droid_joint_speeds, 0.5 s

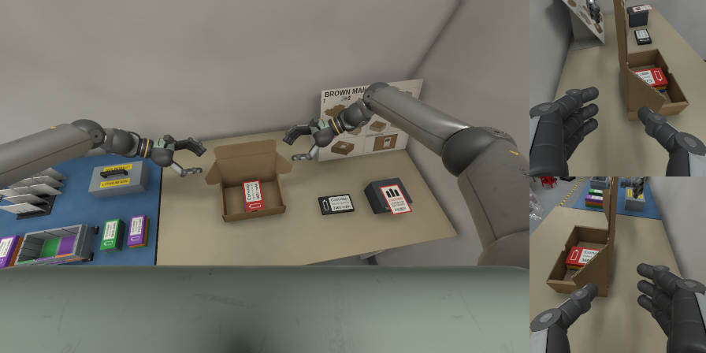R joints 64 32 -80 55 -63 39 90, 593 -99 197, -13 81 -57, 95 27 17, 50, tips 0 -35 145, 23 33 147, 0 33 147, -23 33 147. L joints 60 61 -87 85 -35 36 113, 541 230 198, 12 -81 -57, -98 -2 -17, 50, tips 0 35 145, 23 -33 147, 0 -33 146, -23 -33 146. Torso joints 905. Base. Head 0 60. Camera 124 1 815, 50 0 -87, 0 -100 0

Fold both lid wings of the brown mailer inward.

[-0.05, -0.06, 0.04, 0.07, 0.04, -0.09, 0.06, 0.66, 0.000, 0.010, 0.002, 0.000, -0.010, 0.000, 0.000, -0.009, -0.001, 0.000, -0.010, 0.000, -0.03, -0.01, -0.02, 0.16, 0.13, -0.19, 0.15, 0.65, 0.000, -0.007, 0.000, 0.000, 0.011, 0.001, 0.000, 0.009, 0.001, 0.000, 0.008, 0.000, -0.003, 0.000, 0.000, 0.000, 0.00, 0.00]
